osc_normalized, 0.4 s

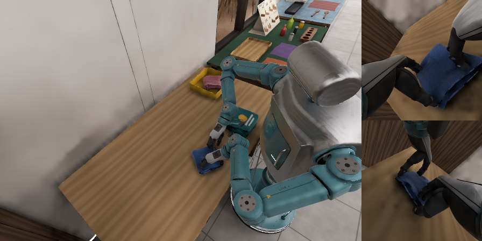R 389 -103 830, 6 19 -98, 79 59 16, 27, tips 15 26 124, 21 68 125, 4 69 125. L 426 15 829, 1 0 -100, -99 -13 -1, 89, tips 15 5 124, 21 -99 125, 4 -99 125. Base. Camera 548 473 1719, 3 -66 -75, -100 4 -7

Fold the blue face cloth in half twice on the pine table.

[-0.001, 0.000, 0.037, -0.005, 0.002, 0.000, 0.17, 0.001, -0.053, 0.000, 0.000, 0.051, 0.000, 0.001, 0.053, -0.001, -0.002, -0.001, 0.039, 0.000, 0.000, 0.000, -0.61, 0.000, -0.052, 0.000, 0.000, 0.042, 0.002, 0.005, 0.052, -0.001, 0.000, 0.000, 0.000]
